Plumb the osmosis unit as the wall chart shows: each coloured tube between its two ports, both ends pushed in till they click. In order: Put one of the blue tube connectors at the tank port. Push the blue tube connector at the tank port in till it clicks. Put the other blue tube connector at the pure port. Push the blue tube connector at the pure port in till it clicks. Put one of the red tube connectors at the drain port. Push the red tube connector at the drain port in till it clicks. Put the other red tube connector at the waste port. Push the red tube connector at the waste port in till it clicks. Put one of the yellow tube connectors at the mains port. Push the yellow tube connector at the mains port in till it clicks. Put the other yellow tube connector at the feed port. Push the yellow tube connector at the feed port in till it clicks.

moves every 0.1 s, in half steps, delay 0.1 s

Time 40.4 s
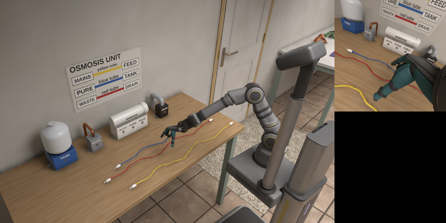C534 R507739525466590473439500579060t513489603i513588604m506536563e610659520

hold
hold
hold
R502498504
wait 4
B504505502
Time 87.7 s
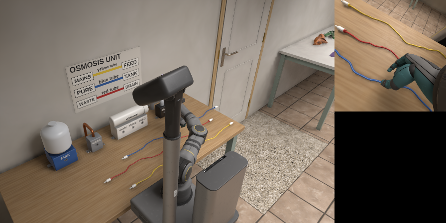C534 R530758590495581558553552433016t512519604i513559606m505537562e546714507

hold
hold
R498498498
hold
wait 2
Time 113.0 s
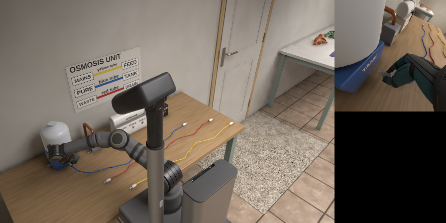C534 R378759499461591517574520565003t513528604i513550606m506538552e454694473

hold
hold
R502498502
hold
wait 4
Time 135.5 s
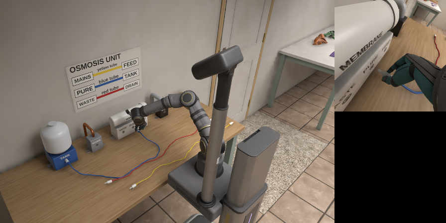C534 R461759574457589512572527564003t514528604i513551605m506538552e536682539

R485500515
R483500516
R485500515
R489500513
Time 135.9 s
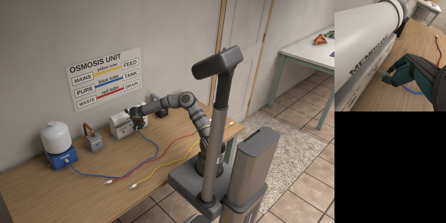C534 R459759576457589512572527564003t514528604i513551605m506538552e534683539

R491498511
R493496511
hold
Rt500511496m500500501
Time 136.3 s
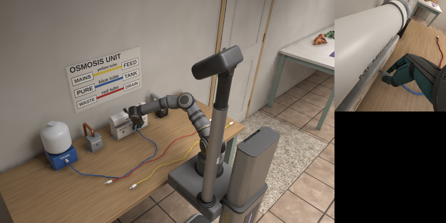C534 R457759578457589512572527564003t514528604i513551605m506538552e533685539

Rt501514496i502486495
Rt502516494i503483493
Rt502518493i503481492
Rt503521492i504479491
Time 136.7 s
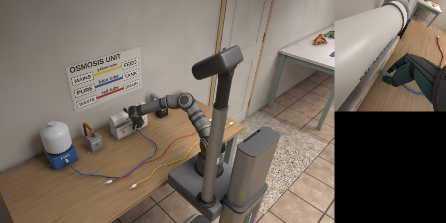C534 R457759578457589512572526564003t513529604i513551605m506538553e532685539

R498500502t503526488i505474487
R495500507t504527487i506473486
R491500509i506472486
R491498509
hold
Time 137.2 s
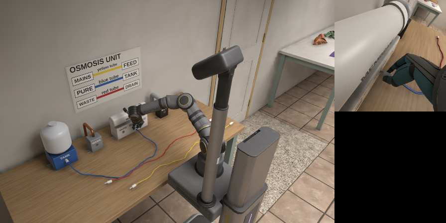C534 R457759578457589512572526564002t513530604i513551605m506538553e532686539

R496502502
R498504502t503520492i504478490
Rt501507498i501492498
Rt500499500i500501500
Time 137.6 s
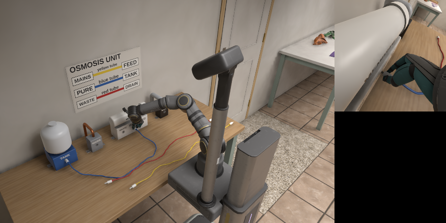C534 R456759579457589512572526564002t513530604i513551605m506538553e531686539

Rt500499500
Rt500498500i500502500
Ri500502500
Rt501496500i500503500
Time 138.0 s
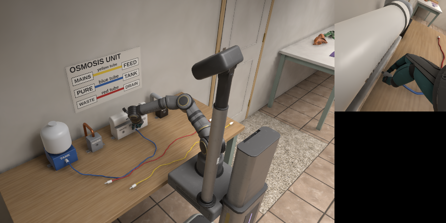C534 R456760579457589512572527564006t513527604i513554606m506538553e531686539

R502500500
Rt500497500i500501500m500500502
Rm500499505
R504498498
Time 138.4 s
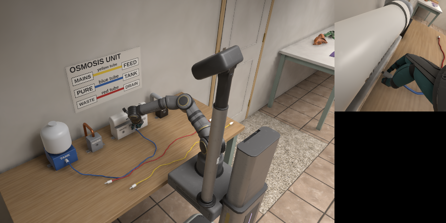C534 R456760579457589512572527564010t513524604i513556606m506538554e531686539

R517500484t500499500e515492505
R530504473m500498504
R530504475m500499503
Rm499499503
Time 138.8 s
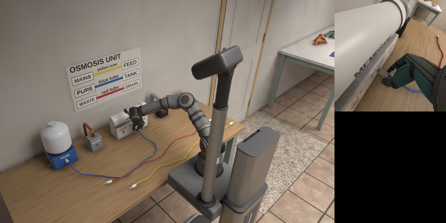C534 R459760576456589512572526564010t513523604i513556606m506536559e533685540

R506498495
Rm500500502
Rt500502500i500496499m500501502
Rt499504500i500494500
hold
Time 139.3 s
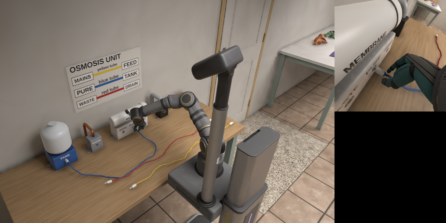C534 R460760575456589512572527564009t513523604i513555606m505536562e535684540

Rt500504500i501495500
Rt500504500i501494500
Ri501494500
Rt500504500i500494500
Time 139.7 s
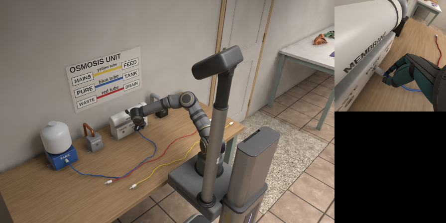C534 R460760575457589512572527564002t513528604i514549606m505536563e535684540

Rt500504500i501493499
Rt500505500i500498499
Rt500506499
Rt500507499i500498499
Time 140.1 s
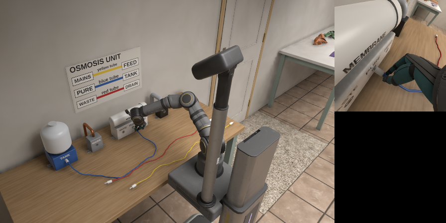C534 R460760575457589512572527564000t512530605i514546606m505536563e535683540

Rt500506500
R502500502
Rt501506498i501491498
Rt502515494i503482494m500500497
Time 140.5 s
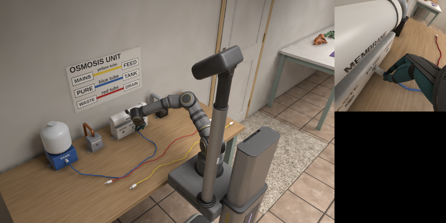C534 R460760575456589512572527564000t512533606i513548606m505536563e535683540

Rt502517493i503480493
hold
R498498502i503483493m500500497
R494496505t501522491i501480491
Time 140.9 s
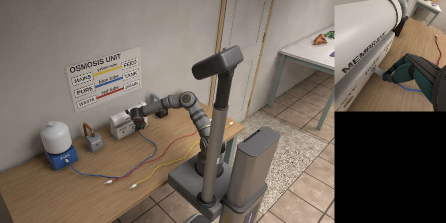C534 R461760575457589512572526564000t514531606i516545606m505537560e535683540

R493496509t501525489i502478489m500500497
R493496509t503527488i505475488m500500497
R491498511t504530486i506472485
R489498513t504532484i506470483m500500498
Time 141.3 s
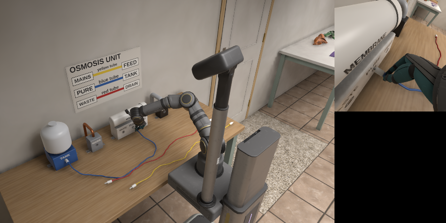C534 R460760575457589512572527564000t512532605i514545606m505537557e535684540

R487500515t505533483i507469482m500500498
R487498515m500500498
Rm500501498
R491498509
